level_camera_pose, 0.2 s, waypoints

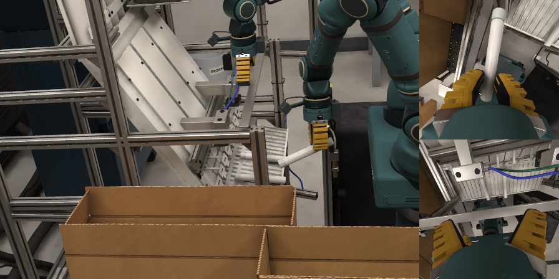R 13 731 1586, 0 100 0, 16 0 99, 87. L 176 855 1399, -4 97 -23, -6 22 97, 19. Camera 1829, -6 50 86, 99 12 0
R503683647500600500516500599087 L544714600496597477494522597019

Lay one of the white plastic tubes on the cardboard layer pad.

R503683646 L542705590500597474494526596014
